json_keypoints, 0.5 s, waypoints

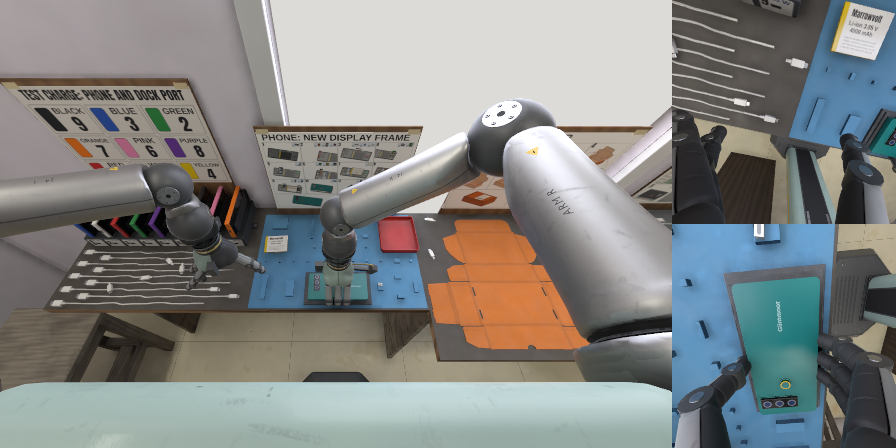R 416 -4 24, -2 0 -100, -100 1 2, 71, tips 0 -46 145, 23 43 146, 0 43 146, -23 43 146. L 417 273 101, 0 0 -100, 17 -99 0, 126, tips 0 76 145, 23 -100 132, 0 -74 147, -23 -100 132. Base. Head 0 54. Camera 129 2 720, 59 0 -81, 0 -100 0
{"right": {"points": [417.6, -4.8, 144.4, 461.2, -4.7, 23.6, 369.9, -4.1, 25.2], "thumb": [0.0, -45.7, 144.7], "index": [23.0, 43.2, 146.3], "middle": [0.0, 43.3, 146.4], "ring": [-23.0, 43.5, 146.4]}, "left": {"points": [416.7, 272.8, 221.0, 429.0, 200.6, 101.0, 404.6, 344.7, 100.9], "thumb": [0.0, 75.5, 145.0], "index": [23.0, -100.0, 131.5], "middle": [0.0, -74.1, 146.5], "ring": [-23.0, -100.0, 131.5]}, "base": [0.0, 0.0, 0.000], "head": [0.000, 0.941]}

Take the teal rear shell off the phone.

{"right": {"points": [409.9, -4.8, 145.2, 444.4, -4.8, 24.1, 368.1, -4.2, 26.4], "thumb": [0.0, -5.2, 133.9], "index": [23.0, 18.5, 142.3], "middle": [0.0, 18.6, 142.4], "ring": [-23.0, 18.7, 142.5]}, "left": {"points": [416.7, 272.8, 221.0, 429.1, 200.7, 101.1, 404.6, 344.8, 101.0], "thumb": [0.0, 75.8, 144.9], "index": [23.0, -102.4, 129.2], "ring": [-23.0, -102.4, 129.2]}, "head": [0.002, 0.941]}
